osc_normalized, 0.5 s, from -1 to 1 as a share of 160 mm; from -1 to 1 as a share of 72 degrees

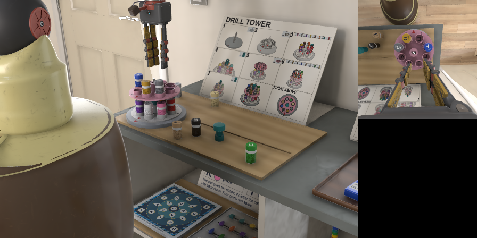R 579 244 180, 0 0 -100, -2 100 0, 36. Base. Camera -297 -745 550, 64 66 -40, 71 -71 -5

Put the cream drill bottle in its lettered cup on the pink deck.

[0.589, -0.414, -0.239, -0.001, 0.002, 0.039, 0.46, 0.000, 0.000, 0.000]
